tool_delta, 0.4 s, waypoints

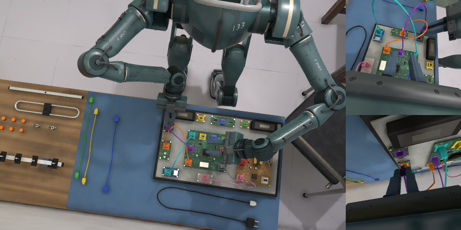R -4 1340 252, -10 71 -70, 99 0 -14, 13. L 147 1261 146, -74 66 11, 15 0 99, 26. Base. Camera 1420, 1 98 21, 100 -1 0

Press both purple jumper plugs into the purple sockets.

R504500502500499501487 L500500500 B500500500
